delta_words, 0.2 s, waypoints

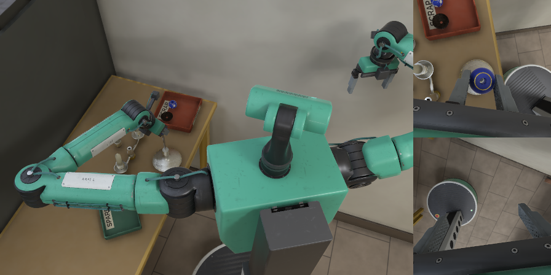R 520 976 919, 0 100 0, 98 0 17, 110. L -181 1191 915, 30 88 37, 78 0 -63, 36. Base. Camera 2207, -1 81 59, 100 1 0

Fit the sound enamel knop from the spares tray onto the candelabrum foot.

R right 0 L down 4 close 5 B500500500
